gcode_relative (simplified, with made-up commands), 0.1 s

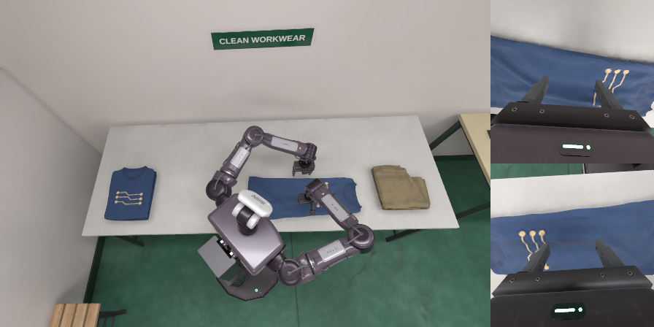R 434 -43 152, 3 3 -100, -79 62 0, 84. L 546 99 151, -3 -4 -100, 79 -61 0, 84. Base. Camera -61 -181 1554, 26 35 -90, 75 -66 -4

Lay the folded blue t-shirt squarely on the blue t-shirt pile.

T1 G91 G1 X-0.2 Y-0.4 Z0.1
T2 G91 G1 X-0.1 Y-0.4 Z0.1
M100 (base) -1.4 4.1 -0.5
